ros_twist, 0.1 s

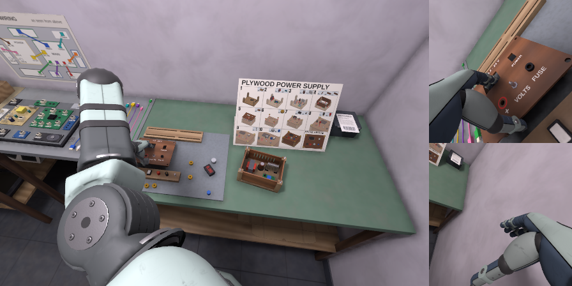R 332 -452 550, 0 0 -100, 100 0 0, 81, tips 13 -10 103, 18 89 104, 3 90 105, -11 90 102. L 263 602 42, 0 0 -100, -83 -55 0, 76, tips 16 -3 105, 18 -93 103, 3 -90 105, -9 -33 55. Base. Head 43 52. Camera 107 53 764, 45 42 -79, 69 -73 0

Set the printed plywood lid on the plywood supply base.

right_twist: {linear: {x: 0.000, y: 0.000, z: 0.000}, angular: {x: 0.00, y: 0.00, z: 0.00}}
right_gripper: {position: 0.081}
right_thumb: {thumb_x: 0.000, thumb_y: 0.000, thumb_z: 0.000}
right_index: {index_x: 0.000, index_y: 0.000, index_z: 0.000}
right_middle: {middle_x: 0.000, middle_y: 0.000, middle_z: 0.000}
right_ring: {ring_x: 0.000, ring_y: 0.000, ring_z: 0.000}
left_twist: {linear: {x: -0.001, y: -0.004, z: 0.028}, angular: {x: 0.00, y: 0.00, z: 0.00}}
left_gripper: {position: 0.061}
left_thumb: {thumb_x: 0.000, thumb_y: 0.000, thumb_z: 0.000}
left_index: {index_x: 0.000, index_y: 0.000, index_z: 0.000}
left_middle: {middle_x: 0.000, middle_y: 0.000, middle_z: 0.000}
left_ring: {ring_x: 0.000, ring_y: 0.000, ring_z: 0.000}
cmd_vel: {linear: {x: 0.000, y: 0.000}, angular: {z: 0.00}}
head: {pan: 0.00, tilt: 0.00}
